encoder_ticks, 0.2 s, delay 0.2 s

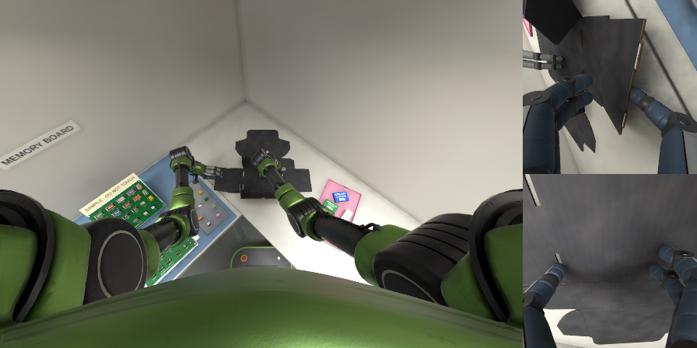R joints -26 21 55 -39 -85 -58, 569 -61 18, 17 4 -98, -8 100 3, 103, tips 0 -61 145, 12 63 146, -12 55 147. L joints 17 16 65 7 -83 -107, 535 242 49, 0 -73 -68, -1 68 -73, 41, tips 0 31 146, 12 -28 147, -12 -28 147. Torso joints 812. Base. Head 0 63. Camera 96 1 938, 45 0 -89, 0 -100 0
1747,2292,2671,1605,1078,1389,103,0,-61,145,12,63,146,-12,55,147,2237,2233,2784,2124,1103,827,41,0,31,146,12,-28,147,-12,-28,147,812,0,0,2048,2047,2765

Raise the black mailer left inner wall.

1744,2295,2655,1600,1088,1394,88,0,-56,146,12,60,147,-12,54,147,2209,2207,2901,2152,1008,867,33,0,24,144,12,-23,146,-12,-22,146,812,0,0,2048,2049,2765
